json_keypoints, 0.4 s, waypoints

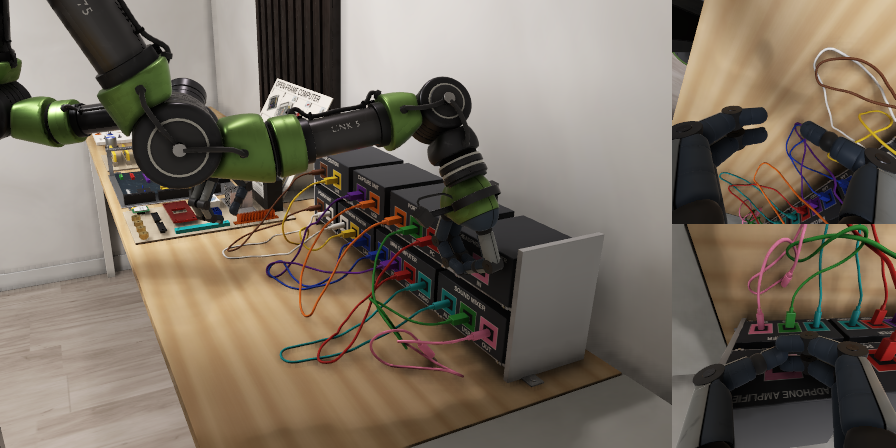R 617 -336 925, 11 10 -99, -10 99 9, 0, tips 0 -5 127, 12 1 127, -12 1 127. L 383 110 896, 2 -2 -100, 87 49 0, 32, tips 0 25 130, 12 -24 131, -12 -24 131. Base. Camera 113 -978 1305, 39 85 -36, 91 -42 0
{"right": {"points": [603.1, -347.8, 1043.6, 617.8, -346.0, 924.0, 615.8, -326.1, 925.8], "thumb": [0.0, -4.9, 126.6], "index": [11.5, 1.2, 127.1], "middle": [-11.5, 1.1, 127.2]}, "left": {"points": [380.9, 113.0, 1015.8, 405.6, 122.8, 896.0, 360.4, 97.3, 895.8], "thumb": [0.0, 25.0, 129.9], "index": [11.5, -24.4, 130.8], "middle": [-11.5, -23.6, 131.0]}, "base": [0.0, 0.0, 0.000]}

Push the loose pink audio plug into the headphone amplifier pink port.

{"right": {"points": [612.4, -347.8, 1044.8, 627.0, -346.0, 925.3, 625.1, -326.1, 927.0], "thumb": [0.0, -5.1, 127.4], "index": [11.5, 3.0, 129.5], "middle": [-11.5, 2.7, 129.2]}, "left": {"points": [380.9, 113.3, 1015.8, 405.3, 123.0, 895.9, 360.7, 97.7, 895.8], "thumb": [0.0, 25.1, 129.9], "index": [11.5, -24.5, 130.7], "middle": [-11.5, -23.8, 130.9]}, "base": [0.1, -0.1, 0.001]}
